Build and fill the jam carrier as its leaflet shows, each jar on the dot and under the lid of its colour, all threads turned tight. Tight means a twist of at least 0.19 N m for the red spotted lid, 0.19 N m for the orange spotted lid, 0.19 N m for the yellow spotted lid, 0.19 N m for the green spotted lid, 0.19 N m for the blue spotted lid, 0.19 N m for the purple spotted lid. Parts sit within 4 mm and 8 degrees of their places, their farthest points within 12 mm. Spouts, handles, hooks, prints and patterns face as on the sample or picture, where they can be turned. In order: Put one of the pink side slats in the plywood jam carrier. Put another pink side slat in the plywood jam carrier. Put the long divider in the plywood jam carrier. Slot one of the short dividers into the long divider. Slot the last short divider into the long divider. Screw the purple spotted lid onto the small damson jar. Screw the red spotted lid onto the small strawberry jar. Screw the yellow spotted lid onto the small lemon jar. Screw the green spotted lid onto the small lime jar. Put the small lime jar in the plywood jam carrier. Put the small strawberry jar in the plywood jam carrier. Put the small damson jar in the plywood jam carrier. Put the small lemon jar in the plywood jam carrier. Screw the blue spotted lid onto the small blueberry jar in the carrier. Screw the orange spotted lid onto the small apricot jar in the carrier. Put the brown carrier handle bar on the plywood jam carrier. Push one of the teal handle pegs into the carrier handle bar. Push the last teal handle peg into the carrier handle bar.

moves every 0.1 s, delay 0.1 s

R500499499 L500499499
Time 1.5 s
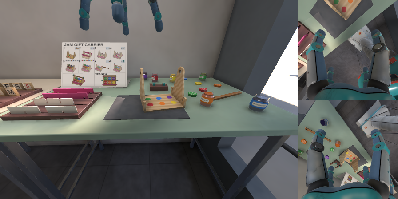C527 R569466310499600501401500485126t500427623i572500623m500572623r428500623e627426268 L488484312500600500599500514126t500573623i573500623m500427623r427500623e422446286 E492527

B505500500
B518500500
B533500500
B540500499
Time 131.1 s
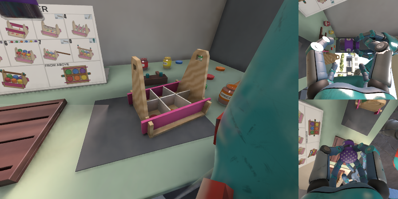C538 R458483302498600498503498400035t500477622i525500622m500525622r476500622e523405324 L446487284552500586439429537091t500552623i552500623m500448623r448500623e385483175 E451538

R527543533500447500500e516530537
R526543532499446500500e517530532
R526544532500446500500e517532530
R525546532500446501500e517534528
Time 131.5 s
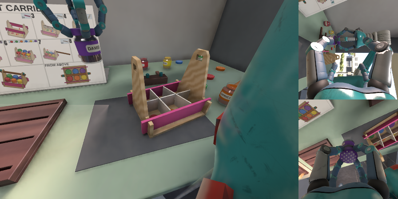C538 R468500315500600497567498426035t500477622i525500622m500525622r476500622e529415336 L446487285552500586439429537091t500552623i552500623m500448623r448500623e385483175 E451538

R524545530500449500500e515532523
R522543526500454500500e513529518
R518537520500466500500e509524513
R513531514500480500500e504519509
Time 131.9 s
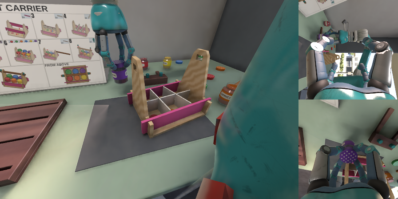C538 R477521328501600498599498488035t500477622i525500622m500525622r476500622e535429346 L446487285552500586439429537091t500552623i552500623m500448623r448500623e385483175 E451538

R507521507500491500500e499513505
R502512502e497507502
R500505499e497504501
R500500499500500501500e499501500
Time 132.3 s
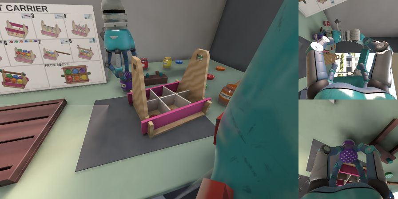C538 R480529331502600498600498501035t500477622i524500622m500526622r476500622e536435349 L446487285552500586439429537091t500552623i552500623m500448623r448500623e385483175 E451538

hold
hold
Rt500525485i464500476m501463476r535500477
Rt500509497i486500495m500485495r514500495
Rt500499500i500500501m500501500r499500500
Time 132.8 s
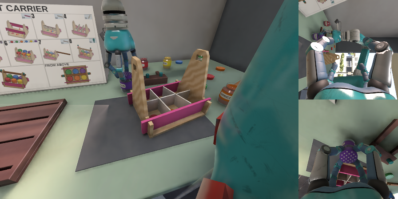C538 R480530331501600498600499501036t500477622i525500622m500526623r476500622e536435349 L446487285552500586439429537091t500552623i552500623m500448623r448500623e385483175 E451538

Rt500498500i502500500m500502500r499500500
Rt500497500i502500500m500502500r498500500
Rt500497500i503500500m500503500r497500500
Rt500492500i508500500m500507500r492500500
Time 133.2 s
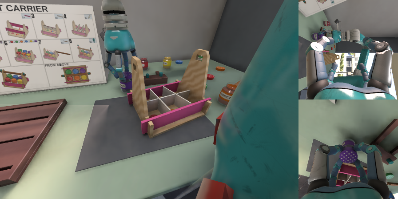C538 R480530331501600498600499501042t500473622i528500622m500529623r473500623e536435349 L446487285552500586439429537091t500552623i552500623m500448623r448500623e385483175 E451538

Rm500506500
Ri505500500r495500500
hold
Rt500499501
R500492500i500500501
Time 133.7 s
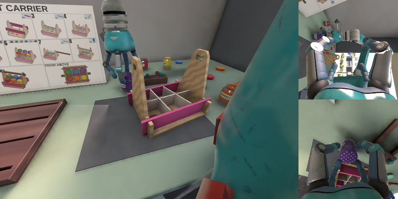C538 R480530331501600498600499501055t500466622i534500622m500535623r466500623e536435349 L446487285552500586439429537091t500552623i552500623m500448623r448500623e385483175 E451538

R502485500
R511481502
R523480506
R539483511500501500500
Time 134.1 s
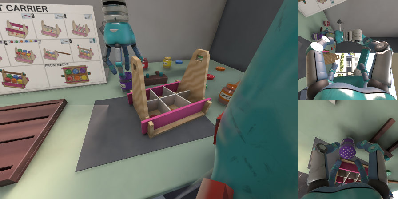C538 R481525331501600498600499501056t500465623i535500623m500535623r465500623e540433349 L446487285552500586439429536091t500552623i552500623m500448623r448500623e385483175 E451538

R552487514500502500500
R559492516500503500500
R562496517501503500500
R562498517501503499500
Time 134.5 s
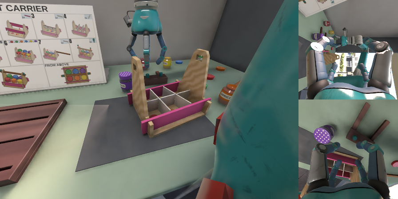C538 R505520339500600498600500498056t500465623i535500623m500535623r465500623e573433347 L446487285552500586439429537091t500552623i552500623m500448623r448500623e385483175 E451538

R561499517500503499500
R561501517500503500500
R561503517501503500500
R562505517501503500500
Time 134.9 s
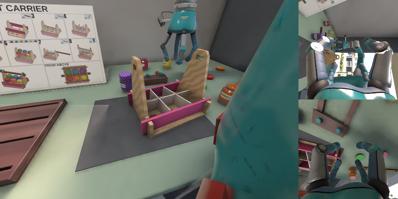C538 R529520345500600498600500494056t500465623i535500623m500535623r465500623e595440338 L446487285552500586439429537091t500552623i552500623m500448623r448500623e385483175 E451538

R561506517501503500500
R559509517501503500500
R555512515500502499500
R544515512500502499500e513499479
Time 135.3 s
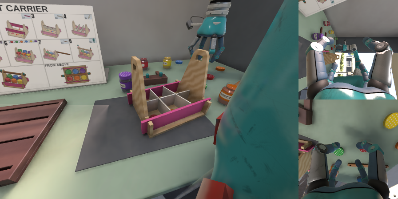C538 R555523353499600500599501489056t500465623i535500623m500535623r465500623e615448320 L446487285552500586439429537091t500552623i552500623m500448623r448500623e384483175 E451538

R532518509e503491491
R518516505e498489500
R506512501e496493505
R500506500e497495504
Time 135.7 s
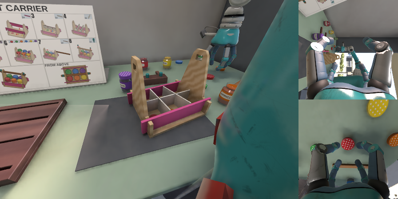C538 R570531357500600500599500487056t500465623i535500623m500535623r465500623e618446315 L446487285552500586439429537091t500552623i552500623m500448623r448500623e384483175 E451538

hold
hold
hold
hold
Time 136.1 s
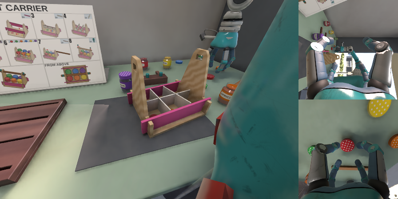C538 R570532357500600500599500487056t500465623i535500623m500535623r465500623e617444316 L446486285552500586439429536091t500552623i552500623m500448623r448500623e384483175 E451538

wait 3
R500499500
hold
hold
R499501500
